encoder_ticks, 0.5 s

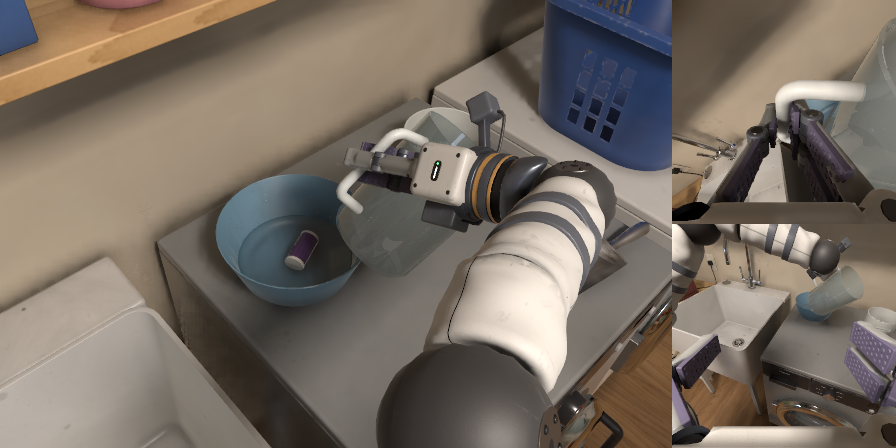R joints 151 71 95 136 125 39 13, 265 -54 1198, 39 87 -29, 91 -40 2, 120. L joints 154 12 32 81 -101 -77 -118, 581 312 1129, 58 73 -36, 43 -64 -63, 10. Torso joints 425. Camera 79 331 1563, 68 1 -73, 5 -100 3
3764,2859,3128,3599,3470,2487,2198,120,3805,2180,2413,2966,898,1176,701,10,425

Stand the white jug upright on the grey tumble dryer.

3766,2859,3130,3599,3470,2489,2200,120,3843,2244,2477,3113,930,1207,952,1,424
